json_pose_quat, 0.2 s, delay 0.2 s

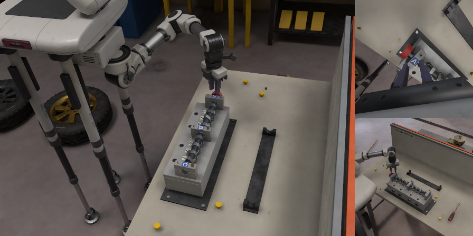R 645 55 1037, -2 0 -100, 81 -59 -1, 28. Base. Camera 1005 -1088 1997, -32 66 -68, 93 34 -11
{"arm": {"position": [0.645, 0.055, 1.037], "rotation": [0.002, -0.890, -0.455, 0.008], "gripper": 0.028}, "base": [0.000, 0.000, 0.000]}

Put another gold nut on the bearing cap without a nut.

{"arm": {"position": [0.695, 0.143, 1.019], "rotation": [0.002, -0.770, -0.638, 0.003]}}
